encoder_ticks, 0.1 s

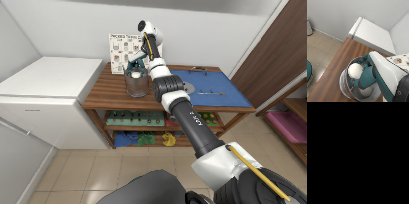R joints 87 7 40 40 -110 -45, 666 -192 158, -22 7 -97, 50 87 -5, 33, tips 16 14 124, 15 80 125, 6 45 66, -10 42 59, -21 41 53. Torso joints 233. Base. Head -25 40. Camera 137 -39 507, 60 -32 -74, -42 -91 6
3035,2126,2508,2502,799,1535,33,16,14,124,15,80,125,6,45,66,-10,42,59,-21,41,53,233,0,0,2048,1762,2503

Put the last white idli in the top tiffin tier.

3007,2127,2528,2504,807,1530,18,15,20,124,15,75,125,6,45,66,-10,42,59,-21,40,54,233,0,0,2048,1762,2504
